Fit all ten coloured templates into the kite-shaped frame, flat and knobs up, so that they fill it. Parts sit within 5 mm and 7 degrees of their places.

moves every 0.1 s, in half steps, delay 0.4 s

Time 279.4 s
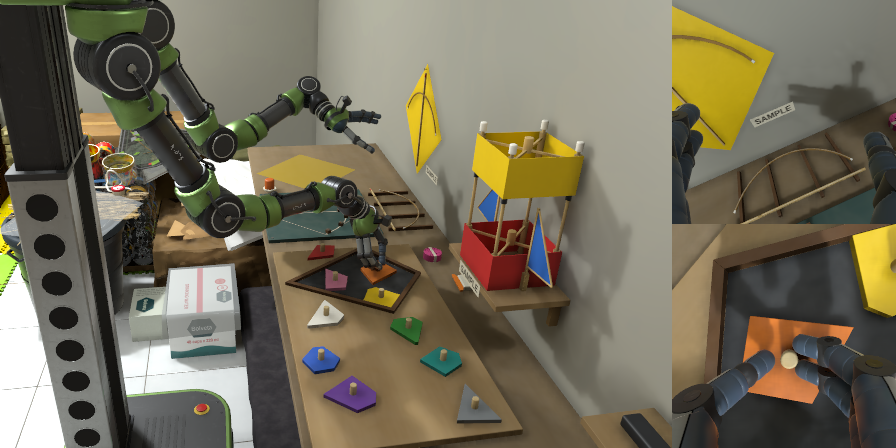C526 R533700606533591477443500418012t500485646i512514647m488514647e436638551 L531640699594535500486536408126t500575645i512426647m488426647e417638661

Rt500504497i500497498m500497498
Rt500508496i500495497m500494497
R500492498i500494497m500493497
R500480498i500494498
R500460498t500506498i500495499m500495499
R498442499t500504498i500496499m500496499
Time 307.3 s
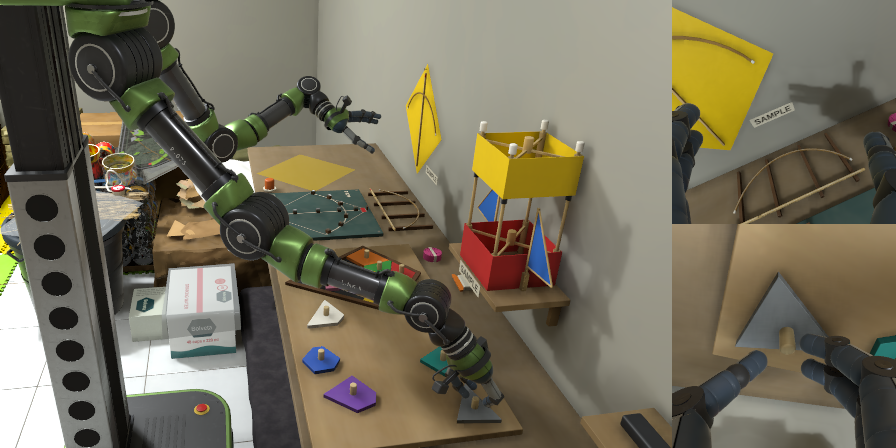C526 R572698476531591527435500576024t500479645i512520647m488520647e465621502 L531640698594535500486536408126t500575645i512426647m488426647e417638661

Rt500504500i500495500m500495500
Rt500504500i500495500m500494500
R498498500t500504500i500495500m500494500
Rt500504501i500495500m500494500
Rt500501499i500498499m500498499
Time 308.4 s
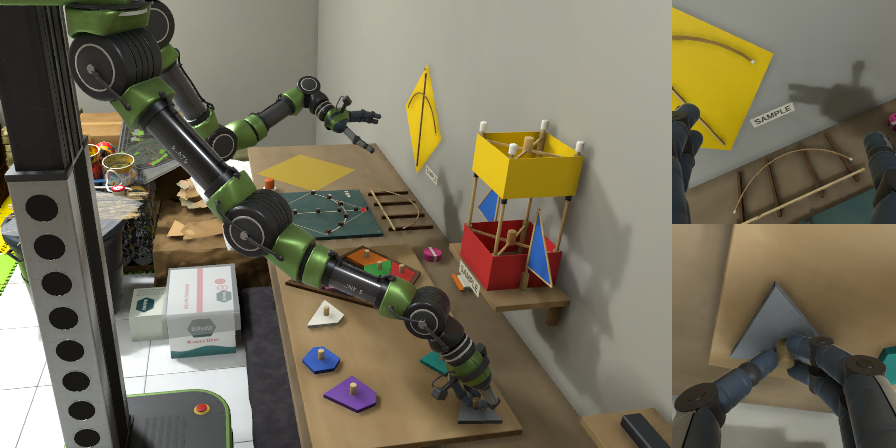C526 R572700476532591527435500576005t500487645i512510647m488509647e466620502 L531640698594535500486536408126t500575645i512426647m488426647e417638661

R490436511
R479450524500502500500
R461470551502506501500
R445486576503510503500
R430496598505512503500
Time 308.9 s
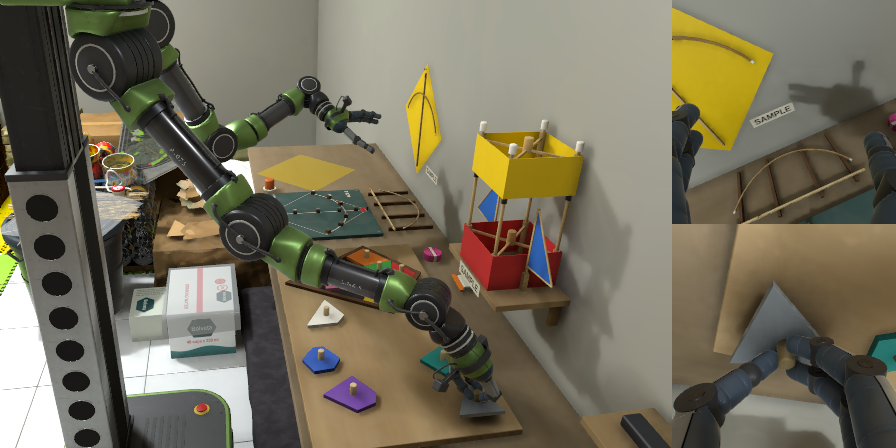C526 R572692477532591527436500576004t500488645i512510646m488508646e462624503 L531640698594535500486536408126t500575645i512426647m488426647e417638661

R421498611505512503500t500506498i500494498m500496498
R415498614505512505500m500495498
R415498614505512505500t500507498i500493498
R417500614505512505500i500493497
R417500614505512505500
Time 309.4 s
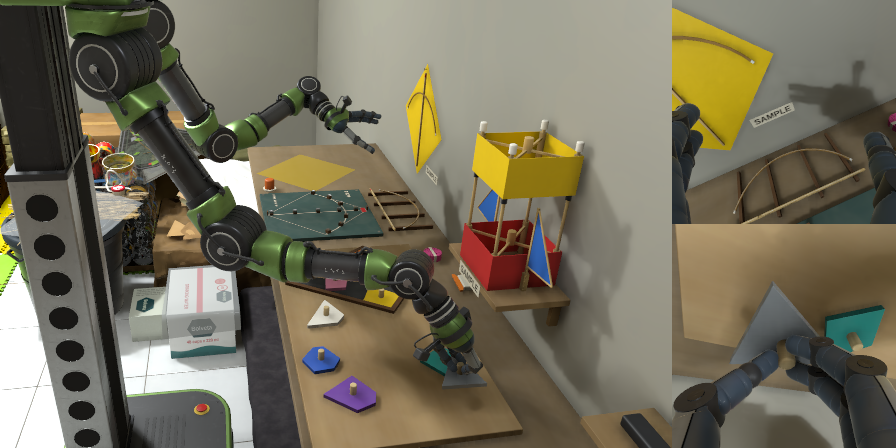C526 R561687491532591526441498580004t500488644i512510646m488508646e447637514 L531640698594535500486536408126t500575645i512426647m488426647e417638661

R417500614505512505500m500495498
R417500614507512504500
R417500614507512504500
R417500614505512505500
R417500614505512505500
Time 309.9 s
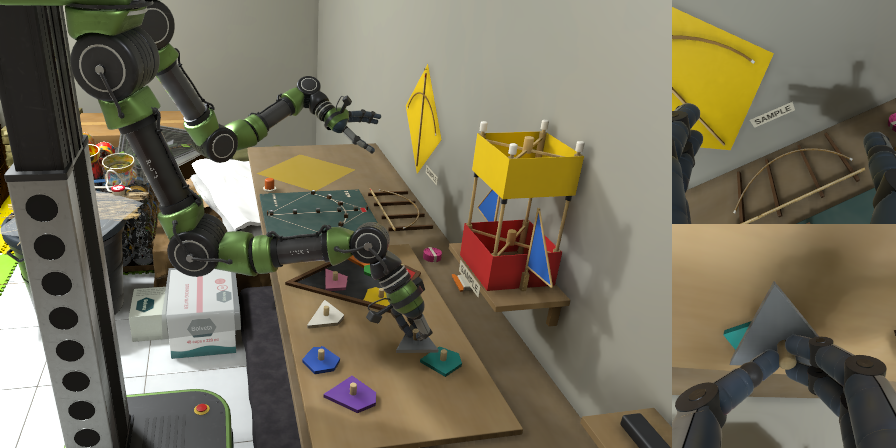C526 R542687518532591526449493586003t500489645i512509646m488508646e428645523 L531640698594535500486536408126t500575645i512426647m488426647e417638661

R417500614505512505500
R415500612505514505500
R415500612505512505500
R417500614507512504500
R417500614507512504500
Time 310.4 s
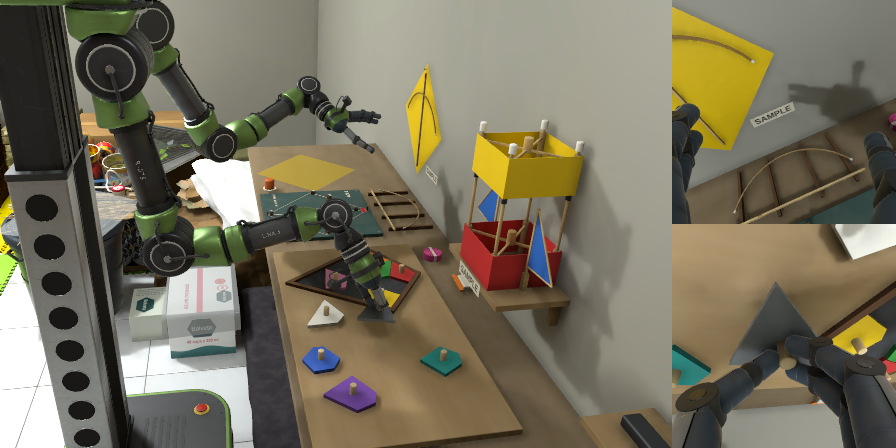C526 R524687544532591527458488590003t500489645i512509646m488508646e414648527 L531640699594535500486536408126t500575645i512426647m488426647e417638661

R417500614505512505500
R419500611505512505500
R426502601505510505500
R439506584505508505500
R458520556505506503500
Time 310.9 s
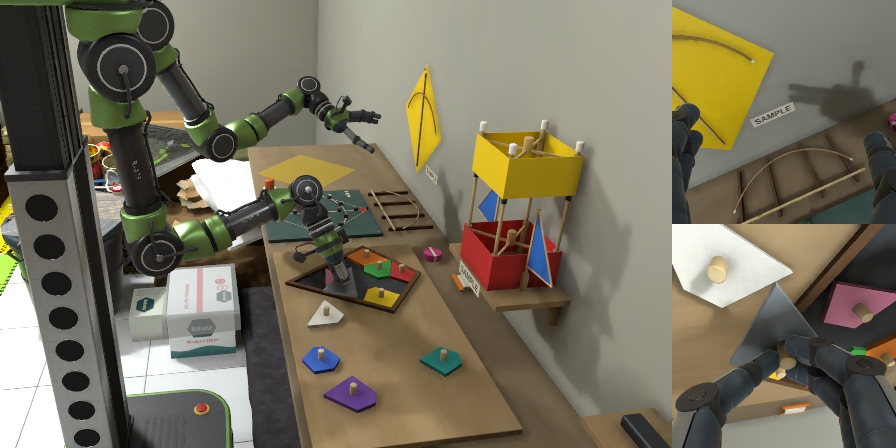C526 R505687570533591527469484594003t500489645i512509646m488508646e408648528 L531640699594535500486536408126t500575645i512426647m488426647e417638661

R475534533
R489536513t500505498i500494498m500496499
R495528503500500502500t500504498i500495498m500497499
hold
R500504498
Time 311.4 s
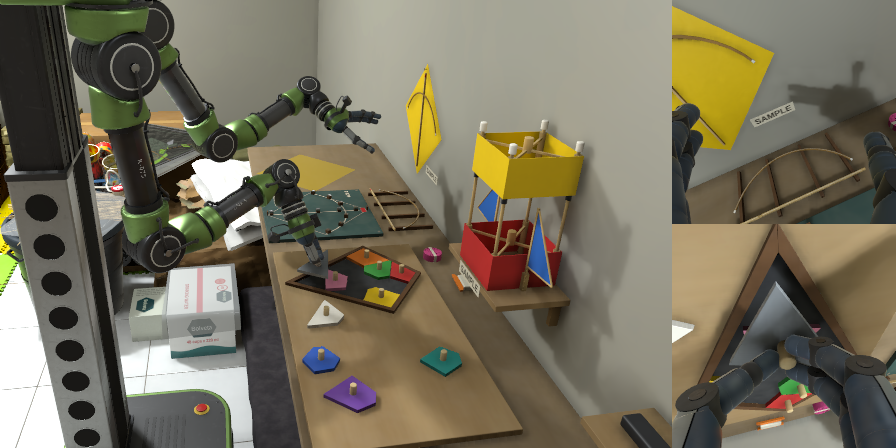C526 R491689589533591527476481595003t500489645i512509646m488508646e408648530 L531640699594535500486536408126t500575645i512426647m488426647e417637661

hold
hold
hold
R501502496501496506500
R503506495503494512500
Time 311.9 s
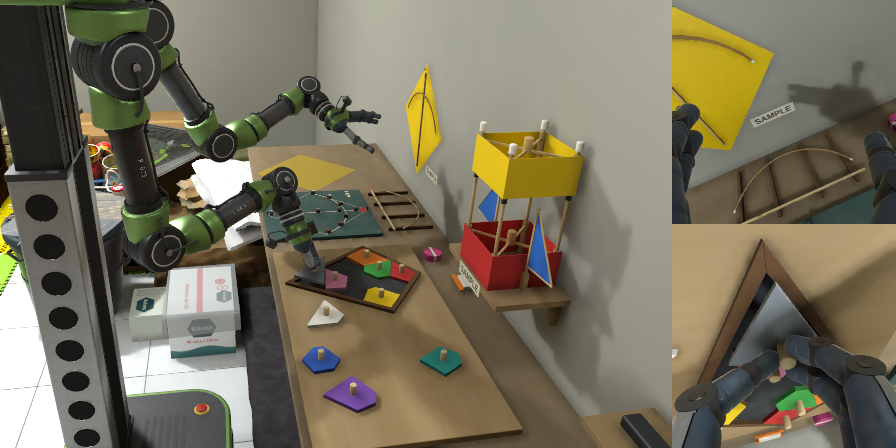C526 R490694590532591527477480595003t500488644i512509646m488508646e408648530 L531640699594535500486536408126t500575645i512426647m488426647e417637661

R503506495505494511500
R501506496
R499508496
R497510497
R499508496
R501506496498500500500
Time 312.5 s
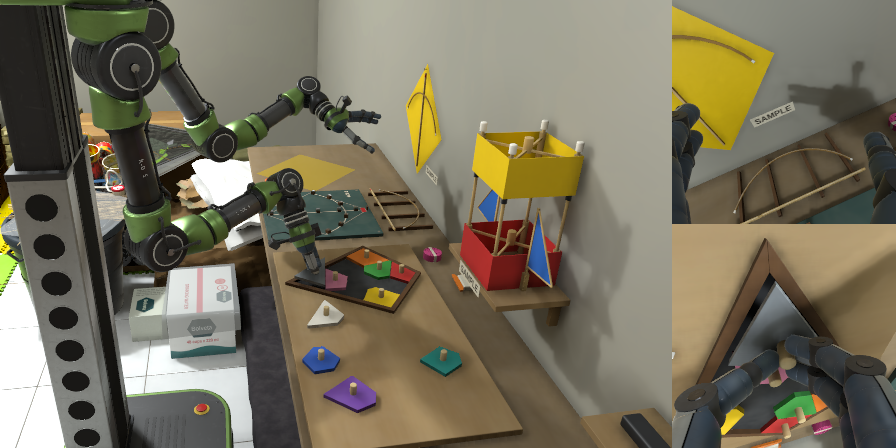C526 R491695590526592530475477594003t500488644i512509646m488508646e409648531 L531640699594535500486536408126t500575645i512426647m488426647e417637661

R502508500492500500500
R502510501484500502500
R501510506480500503500
R500508506480500503500
R497506505484500502500
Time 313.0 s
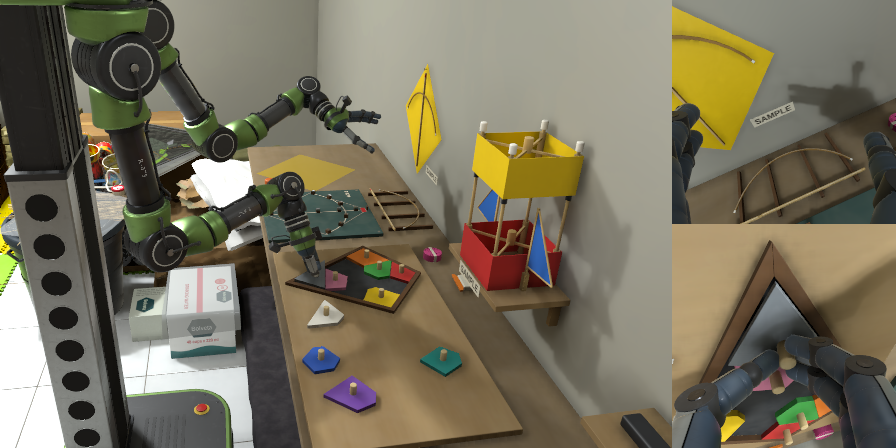C526 R491697590525593528475478594003t500488644i512509646m488508646e410648531 L531640699594535500486536408126t500575645i512426647m488426647e417637661

R494504501490500502500
R494502500
hold
hold
hold
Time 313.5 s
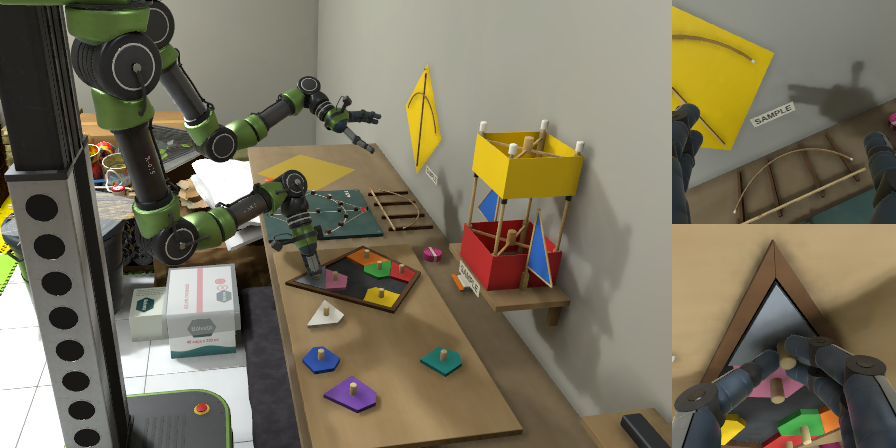C526 R491700591523596515475491596003t500488644i512509646m488508646e414647536 L531640699594535500486536408126t500575645i512426647m488426647e417637661

Rt500502499i500498499m500499499
R498498499t500501500i500500501m500500501
R498496499t500499500i500502500m500502500
R498494499t500497500i500503500m500503500
R500488498t500496500i500504500m500504500
R500478498t500491500i500509500m500511500
R500462498t500488501i500513500m500514500
R499450494500504498500t500491501i500510500
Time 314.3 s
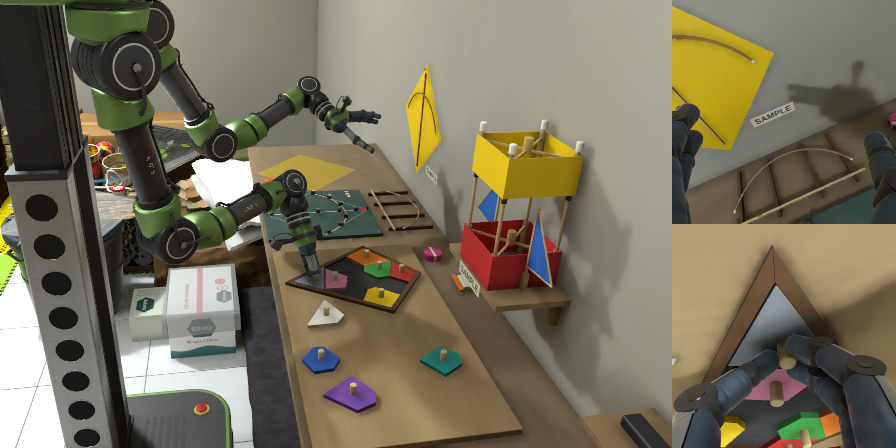C526 R490699591523596515475491596006t500487645i512511647m488509647e414647536 L531640699594535500486536408126t500575645i512426647m488426647e417638661

R500456485501512496500
R503472472501524489500t500498500
R506488451507542480500i500501500
R508496434513556470500
R509500419522566464500
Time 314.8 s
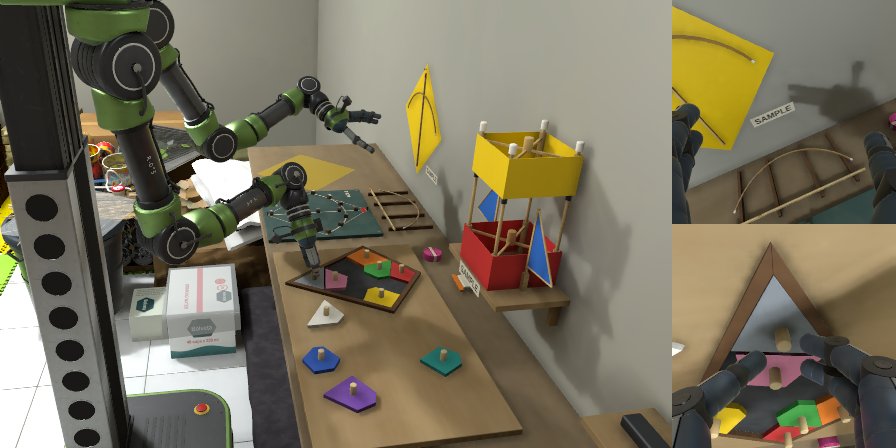C526 R491692590524596515476491597031t500475646i512523647m488523647e414647537 L531640699594535500486536408126t500575645i512426647m488426647e417637661

R512502415530570462500
R514502408536574472500
R515500403544576487500
R518498401549574500500
R520498398553572507500
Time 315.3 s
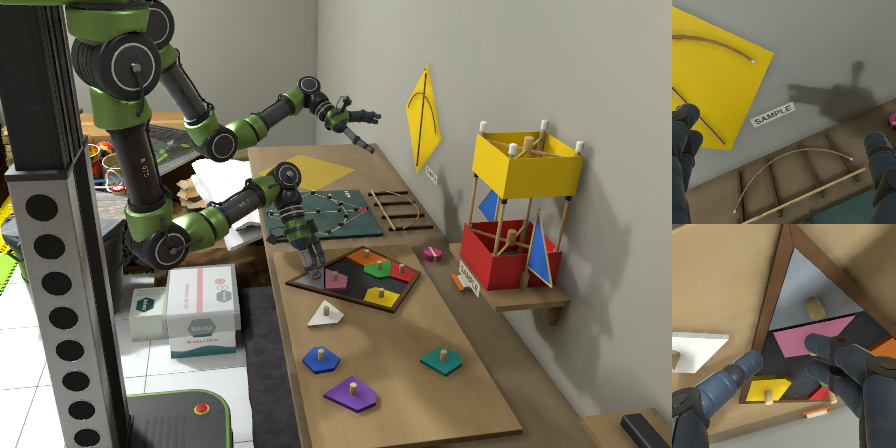C526 R493690578547588511512482598034t500474645i512525647m488525647e406648528 L531640699594535500486536408126t500575645i512426647m488426647e417638661

R520498398556570511500
R518500399559568512500
R518500399559566512500
R520498398561564512500
R520498398562564509500
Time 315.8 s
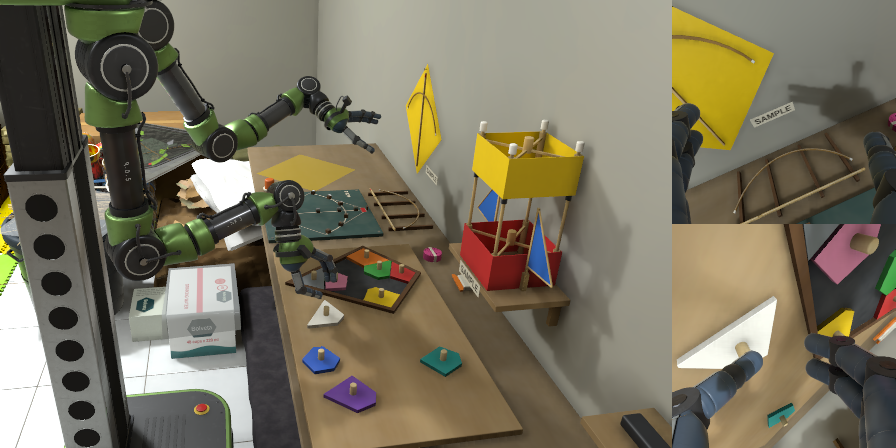C526 R498690556557581510560450563034t500474645i512525647m488525647e399648523 L531640699594535500486536408126t500575645i512426647m488426647e417637661

R520500400564564507500
R518500401564564507500
R518500399562564507500
R518500399560566508500
R518500399558568508500
